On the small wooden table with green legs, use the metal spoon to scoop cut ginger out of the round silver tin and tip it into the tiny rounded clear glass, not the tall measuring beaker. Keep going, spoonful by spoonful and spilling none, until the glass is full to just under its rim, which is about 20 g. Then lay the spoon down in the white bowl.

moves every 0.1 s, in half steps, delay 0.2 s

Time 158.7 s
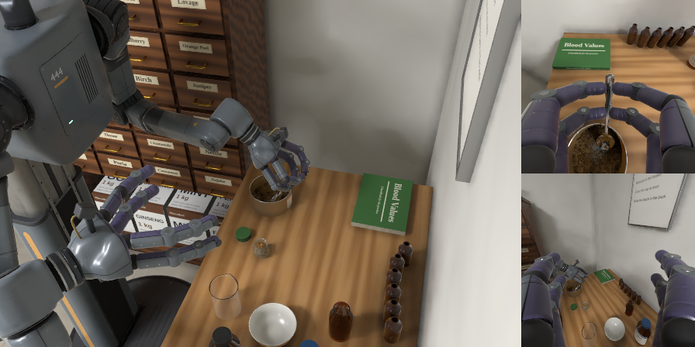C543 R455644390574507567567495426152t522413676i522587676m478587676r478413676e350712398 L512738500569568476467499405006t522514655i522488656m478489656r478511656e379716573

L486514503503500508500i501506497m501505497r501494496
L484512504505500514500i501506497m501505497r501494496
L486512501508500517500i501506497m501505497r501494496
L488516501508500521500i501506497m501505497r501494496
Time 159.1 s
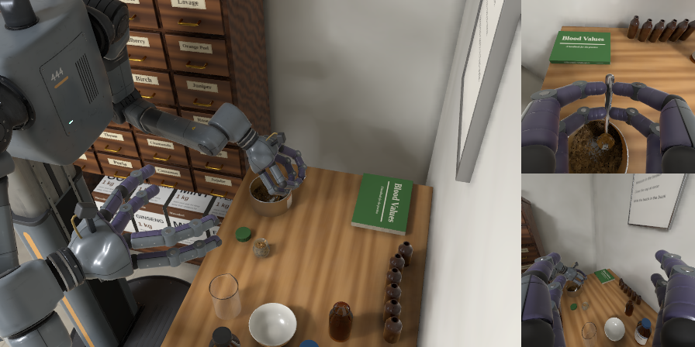C543 R455644390574507567567495426152t522413676i522587676m478587676r478413676e350712398 L510742501568569476468499405006t522514656i522488656m478489656r478511656e377716575

L490518501508500521500i501506497m501505497r501494496
L490516501506500519500i501506497m501505497r501494496e531504493
L490516501506500517500i501506497m501505497r501494496
L490506503505500514500i501506497m501505497r501494496
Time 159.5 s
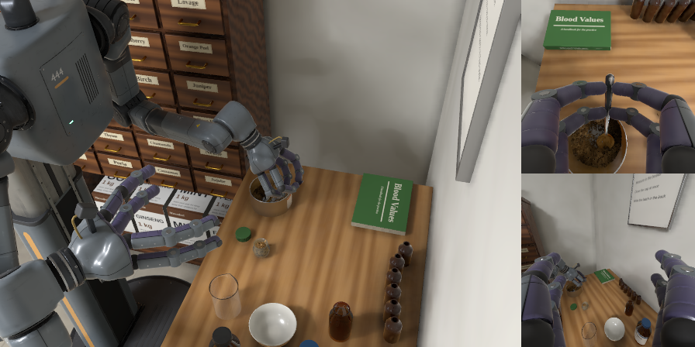C543 R456644390574507566567495426152t522413676i522587676m478587676r478413676e350712398 L506747501556580480468500405006t522514656i522488656m478489656r478511656e381717573

L492486503502498504500i501506497m501505497r501494496
L492470503499498492500i501506497m501505497r501494496
L486464505496498484500i501506497m501505497r501494496
L483462508492500479500i501506497m501505497r501494496
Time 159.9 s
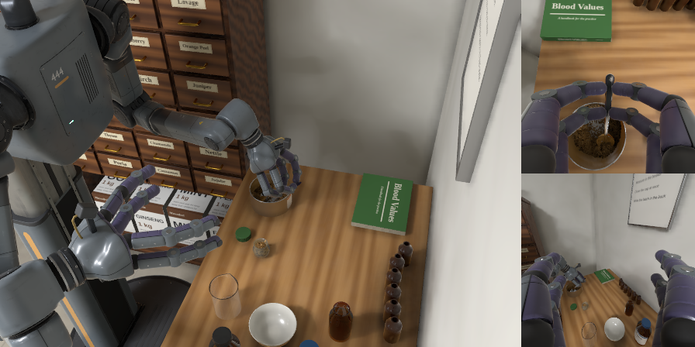C543 R456644390574507566567495426152t522413676i522587676m478587676r478413676e350712398 L505747502551584483468500405006t522514656i522488656m478489656r478511656e385718572

L481462508491500475500i501506497m501505497r501494496
L485466508492500477500i501506497m501505497r501494496
L490472505494500484500i501506497m501505497r501494496e466484522
L498480504497500492500i501506497m501505497r501494496
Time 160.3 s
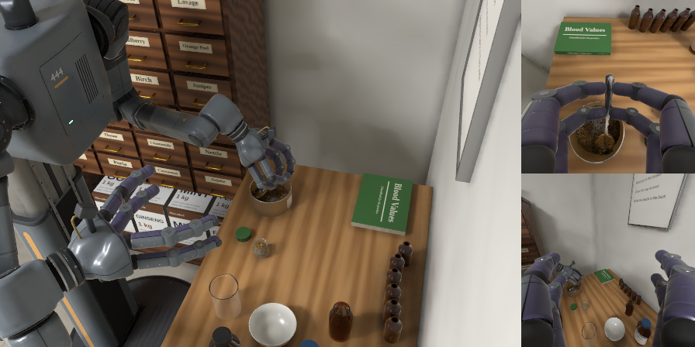C543 R455644390574507567567495426152t522413676i522587676m478587676r478413676e350712398 L501737503565573479469500405006t522514656i522488656m478489656r478511656e375715576

L506484503i501506497m501505497r501494496
L510488503500500502500i501506497m501505497r501494496
L510488503502500504500i501506497m501505497r501494496
L512492503505500508500i501506497m501505497r501494496
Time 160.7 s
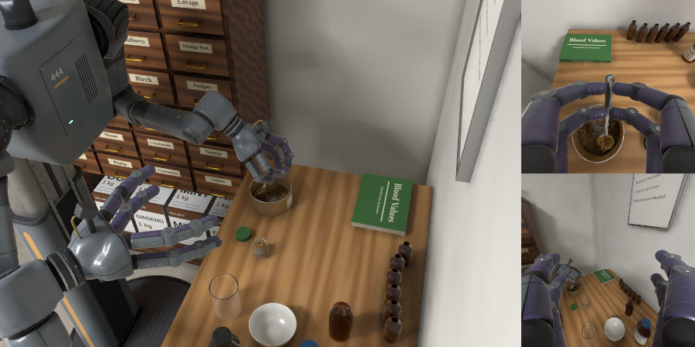C543 R455644390574507566567495426152t522413676i522587676m478587676r478413676e350712398 L501733504568569477469500405006t522514656i522488656m478489656r478511656e371713579

L518496500506500516500i502506497m501505497r501494496
L524502498508500523500i502506497m501505497r501494496
L528508495509500531500i502506496m501505497r501493496
L530512497512500535500i502506496m501505497r501493496e598516460
